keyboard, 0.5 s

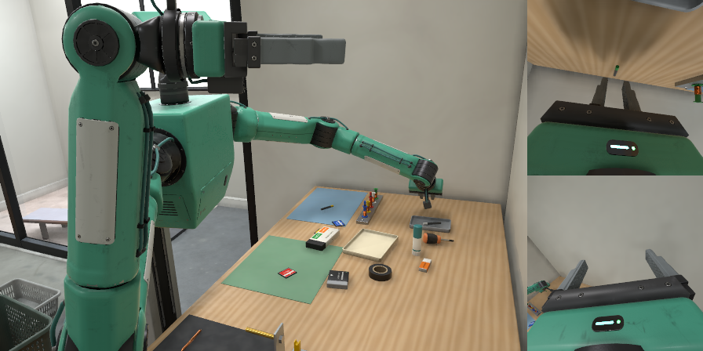R 56 7 432, 100 7 3, 3 5 -100, 110. L 581 585 1441, 34 67 66, -89 1 45, 28. Base. Camera 641, -2 31 95, 100 6 0

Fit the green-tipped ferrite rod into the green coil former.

L> d1 f13 w2 j1
